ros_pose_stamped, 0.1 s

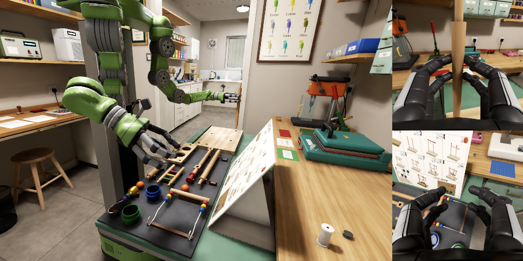R 471 -398 245, 77 28 -58, 34 -94 0, 39, tips 18 -28 147, 18 27 146, -18 28 146, -18 -27 146. L 494 520 271, 99 -17 1, -17 -99 0, 16, tips 18 16 147, 18 -16 146, -18 -16 146, -18 16 146. Base. Camera 691 -769 462, -35 88 -33, 93 38 3
right_pose: {position: {x: 0.4707, y: -0.3982, z: 0.2453}, orientation: {x: -0.874, y: -0.155, z: -0.454, w: 0.079}}
right_gripper: {position: 0.0391}
right_thumb: {thumb_x: 0.0184, thumb_y: -0.0276, thumb_z: 0.1466}
right_index: {index_x: 0.0184, index_y: 0.0275, index_z: 0.1463}
right_middle: {middle_x: -0.0184, middle_y: 0.0275, middle_z: 0.1463}
right_ring: {ring_x: -0.0184, ring_y: -0.0275, ring_z: 0.1463}
left_pose: {position: {x: 0.4938, y: 0.5203, z: 0.2713}, orientation: {x: 0.702, y: -0.061, z: 0.707, w: 0.060}}
left_gripper: {position: 0.0158}
left_thumb: {thumb_x: 0.0185, thumb_y: 0.0160, thumb_z: 0.1466}
left_index: {index_x: 0.0184, index_y: -0.0158, index_z: 0.1463}
left_middle: {middle_x: -0.0184, middle_y: -0.0156, middle_z: 0.1464}
left_ring: {ring_x: -0.0184, ring_y: 0.0163, ring_z: 0.1465}
base: {forward: 0.0000, left: 0.0000, turn_left: 0.000}

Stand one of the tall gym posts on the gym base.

right_pose: {position: {x: 0.4707, y: -0.3981, z: 0.2453}, orientation: {x: -0.874, y: -0.155, z: -0.453, w: 0.079}}
right_gripper: {position: 0.0390}
right_thumb: {thumb_x: 0.0184, thumb_y: -0.0278, thumb_z: 0.1466}
right_index: {index_x: 0.0184, index_y: 0.0277, index_z: 0.1463}
right_middle: {middle_x: -0.0184, middle_y: 0.0277, middle_z: 0.1463}
right_ring: {ring_x: -0.0184, ring_y: -0.0277, ring_z: 0.1463}
left_pose: {position: {x: 0.4936, y: 0.5203, z: 0.2684}, orientation: {x: 0.702, y: -0.061, z: 0.707, w: 0.060}}
left_gripper: {position: 0.0010}
left_thumb: {thumb_x: 0.0184, thumb_y: -0.0005, thumb_z: 0.1399}
left_index: {index_x: 0.0184, index_y: 0.0040, index_z: 0.1376}
left_middle: {middle_x: -0.0184, middle_y: 0.0060, middle_z: 0.1368}
left_ring: {ring_x: -0.0184, ring_y: -0.0055, ring_z: 0.1368}
base: {forward: -0.0001, left: 0.0000, turn_left: 0.000}
